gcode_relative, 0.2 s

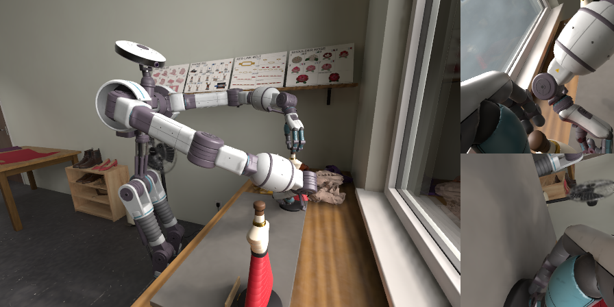R 763 -91 853, 22 64 -74, -94 34 1, 0, tips 20 49 152, 26 64 154, 9 55 85. L 796 -59 1138, -1 1 -100, -38 93 1, 41, tips 22 -27 153, 33 -88 154, 9 -88 154. Base. Camera 639 -1113 1378, -14 96 -25, 99 14 -4

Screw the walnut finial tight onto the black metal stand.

T2 G91 G1 X0.1 Y-0.1 Z-0.2 A0.2 B0.1 C13.2 S41.1
